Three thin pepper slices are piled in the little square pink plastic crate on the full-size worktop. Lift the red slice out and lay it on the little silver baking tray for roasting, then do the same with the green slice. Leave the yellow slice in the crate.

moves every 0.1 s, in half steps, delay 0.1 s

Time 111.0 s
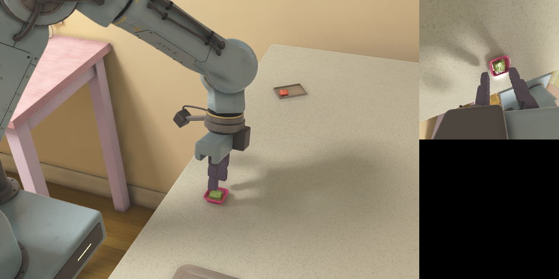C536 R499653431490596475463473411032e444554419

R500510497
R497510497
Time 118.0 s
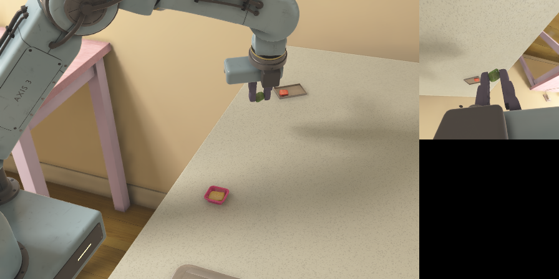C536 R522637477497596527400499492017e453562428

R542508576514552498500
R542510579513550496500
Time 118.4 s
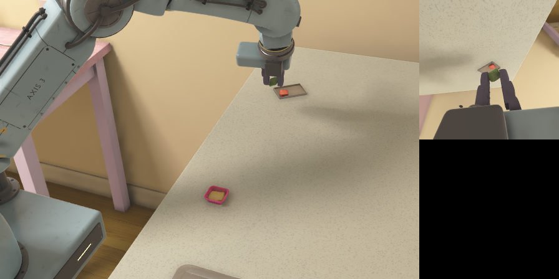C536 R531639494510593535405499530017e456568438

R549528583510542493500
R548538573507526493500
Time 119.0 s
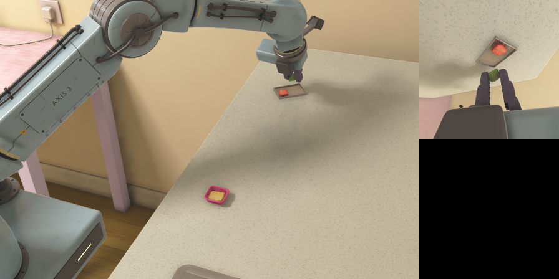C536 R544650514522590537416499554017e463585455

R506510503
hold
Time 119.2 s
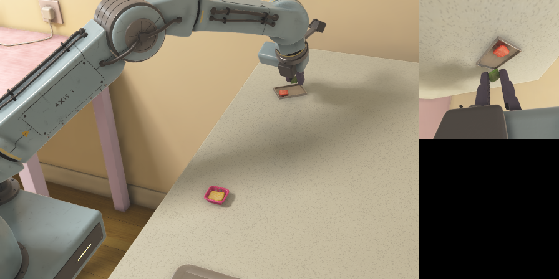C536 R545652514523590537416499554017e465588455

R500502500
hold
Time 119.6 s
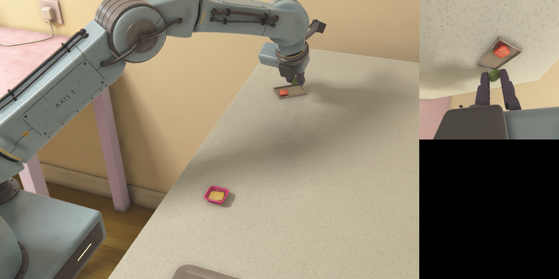C536 R545652514523590537416499554017e465588456

R500500500500500500500
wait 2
R500504500
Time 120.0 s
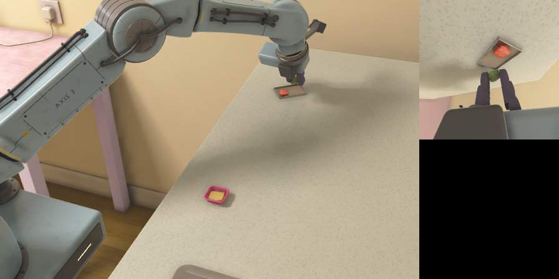C536 R545652514523590537416499554017e465588456

R499508499
R499512499
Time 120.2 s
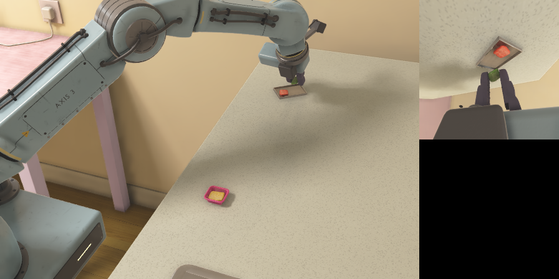C536 R545652514523590537416499554017e465588456

R500512500
R499512501
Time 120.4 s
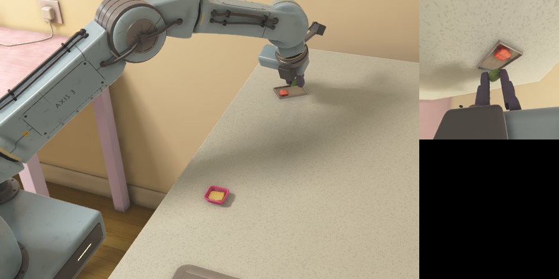C536 R545653514523590537416500554017e465588456

R499512501
R500510500
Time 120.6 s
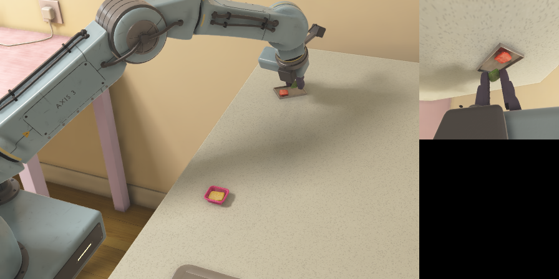C536 R545655514523590537416499554017e465589456

R500508500
R500506500
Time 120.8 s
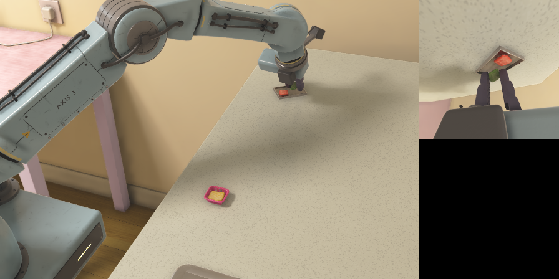C536 R545656514523590537416499554017e465589456

R500504500
R500504500
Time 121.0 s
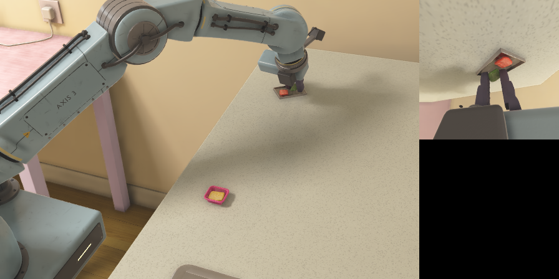C536 R545656514523590537416499554017e465589456

R500502500
hold
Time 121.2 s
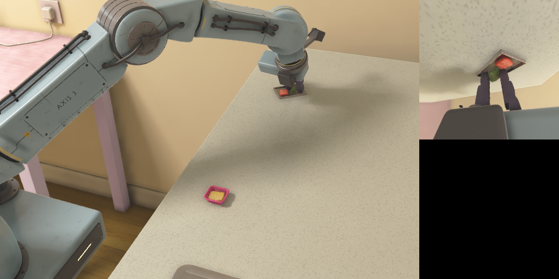C536 R545657514523590537416499554017e465589456

hold
hold
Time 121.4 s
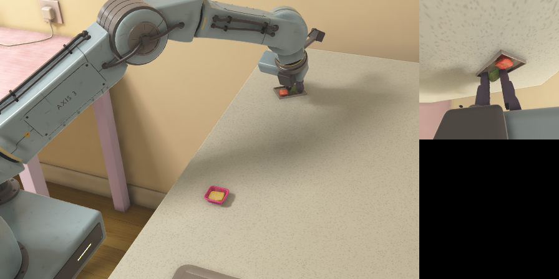C536 R545657514523590537416499554017e465589456

R500500500500500500505
hold
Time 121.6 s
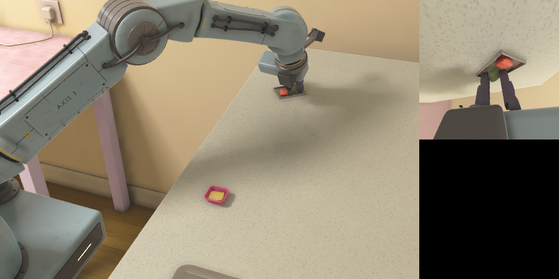C536 R545657514523590537416499554017e465589456

hold
hold
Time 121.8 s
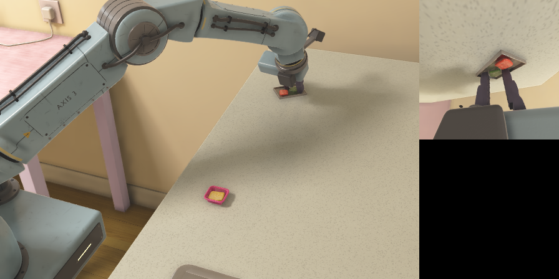C536 R545657514523590537416499554022e465589456

hold
R501498499
R503496497
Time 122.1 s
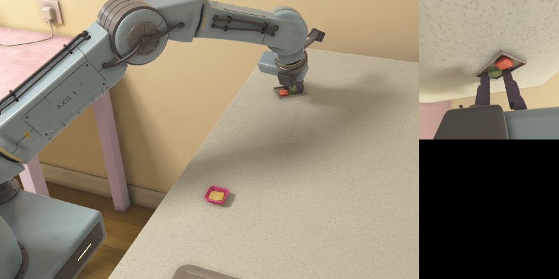C536 R545657514523590537416499554022e465589456

R503488497
R501478499500500500528
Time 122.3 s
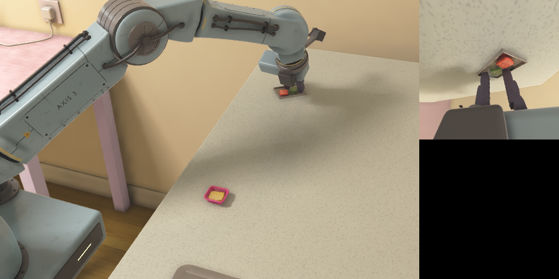C536 R546656514523590537416499554022e466589456

R494466497
R486458491e486468486
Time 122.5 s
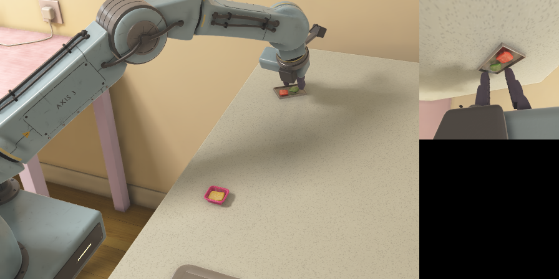C536 R546653514523590537416499554031e465589456

R474446484e476452478
R464434479e465440478
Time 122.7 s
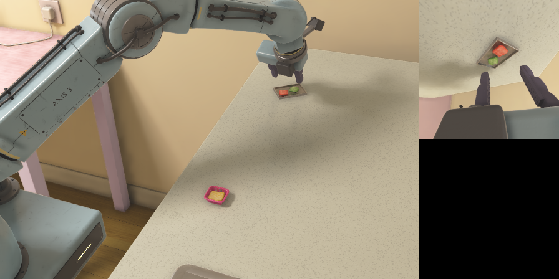C536 R544648513523590537416500554050e464585454

R459430481e461438479
R464436482
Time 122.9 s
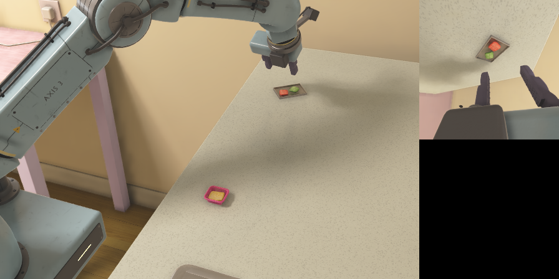C536 R539641510523590537416500554050e460579452

R472450485
R479464490
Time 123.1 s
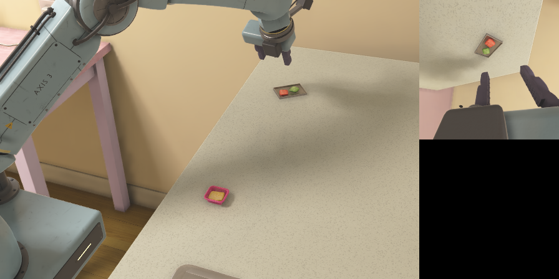C536 R536634508523590537416500554050e456573449

R487480495
hold
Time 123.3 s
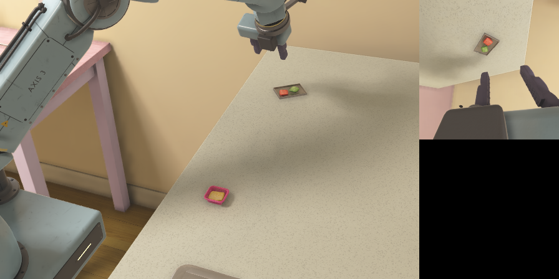C536 R534631507523590537416500554050e453569448

hold
hold
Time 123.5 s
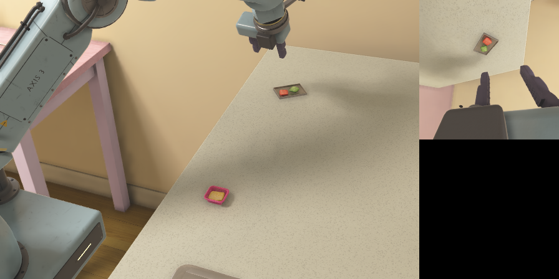C536 R533631508523590537416499554050e453569448

hold
hold
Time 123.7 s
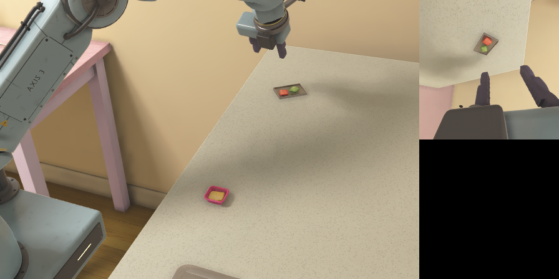C536 R533631507523590537416499554050e453569448

hold
hold
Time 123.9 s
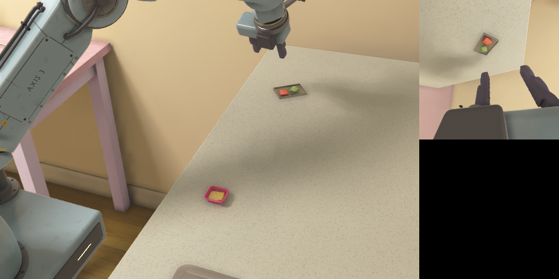C536 R533631508523590537416499554050e453569448

hold
hold
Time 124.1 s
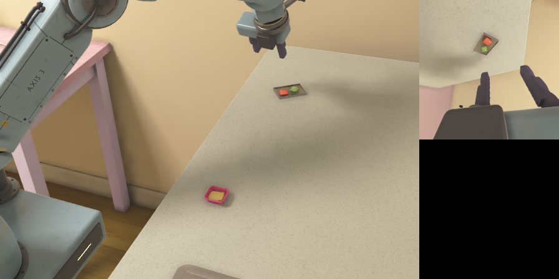C536 R533631508523590537416499554050e453569448

done
